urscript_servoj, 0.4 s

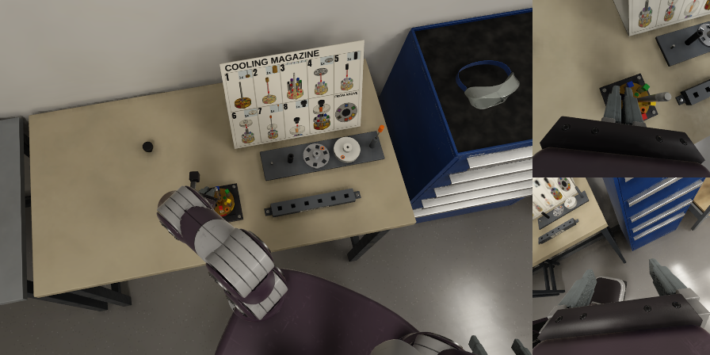R joints 94 25 15 137 58 44 11, 180 -363 249, 61 30 -73, 33 -94 -10, 94. L joints 70 12 90 69 -79 -34 -164, 282 446 92, 60 5 -80, 8 -100 0, 9. Torso joints 868. Base. Camera -31 126 1396, 31 13 -94, 40 -92 0
servoj([1.6425, 0.4406, 0.2704, 2.3994, 1.0199, 0.7669, 0.1873]) # right
rq_move(0) # right
servoj([1.2265, 0.2007, 1.5708, 1.1977, -1.3727, -0.5920, -2.8605]) # left
rq_move(231) # left
set_torso([0.868])
set_base([0.000, 0.000, 0.0000])

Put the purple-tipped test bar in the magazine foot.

servoj([1.2273, 0.2738, 1.5352, 1.1953, -1.3209, -0.5991, -2.9230]) # left
rq_move(255) # left
set_base([0.000, 0.000, -0.0001])
